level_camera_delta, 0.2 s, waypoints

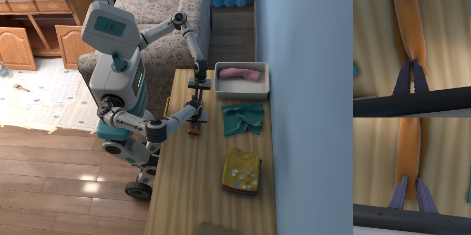R -53 1456 1026, -2 97 23, 99 5 -14, 24. L -38 1457 1198, -14 97 -21, -98 -11 14, 8. Base. Camera 1493, -9 79 60, 99 11 0

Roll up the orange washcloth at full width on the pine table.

R499490500 L500502500501500500499
